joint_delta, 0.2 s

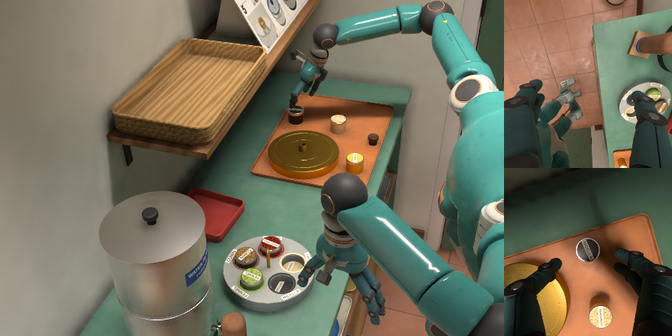R joints 84 106 -63 92 -89 63 -50, 543 -554 97, 32 -14 -94, -44 -90 -1, 78, tips 0 -48 145, 12 47 146, -12 47 146. L joints 122 108 -68 124 -65 100 24, 384 337 227, 0 0 -100, 92 -40 0, 126, tips 0 75 145, 12 -74 147, -12 -74 147. Torso joints 343. Camera 372 1083 1087, 16 -78 -61, -99 -16 -6

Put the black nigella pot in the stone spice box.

R491477496476491488495477t500513500i500488500m500487500
